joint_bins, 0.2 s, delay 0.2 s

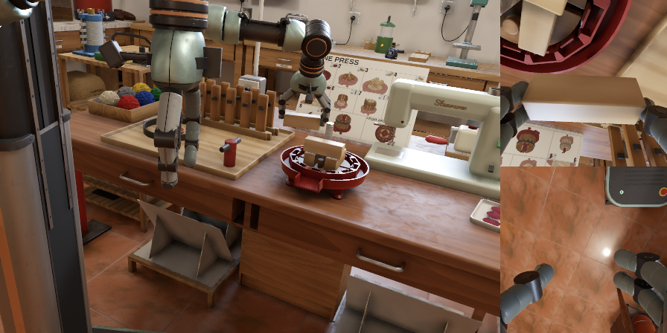R joints -30 6 138 0 -108 -90, 246 -271 278, 0 -9 -100, -5 99 -9, 54, tips 0 -36 145, 12 35 146, -12 35 146. L joints 5 7 82 -17 -86 -2, 445 380 159, 0 41 -91, -100 4 1, 94, tips 0 56 146, 12 -55 147, -12 -55 147. Torso joints 945. Base. Camera 345 -690 470, -3 91 -41, 99 6 8

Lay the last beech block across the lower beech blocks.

128 128 128 128 128 128 111 128 128 128 128 128 128 128 128 128 142 121 107 123 140 116 160 128 128 128 128 128 128 128 128 128 128 128 128 128
